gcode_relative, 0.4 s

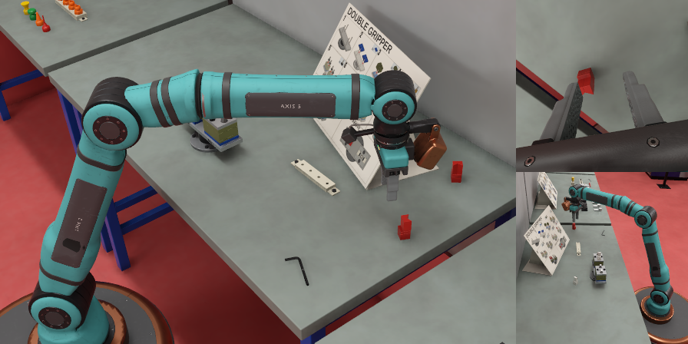R 683 -500 116, 0 1 -100, 50 86 1, 44. Base. Camera -162 -1376 1119, 41 67 -62, 82 -57 -8

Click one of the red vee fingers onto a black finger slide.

G91 G1 X5.6 Y-20.8 Z-19.5 A0.0 B-0.1 C1.3 S43.9
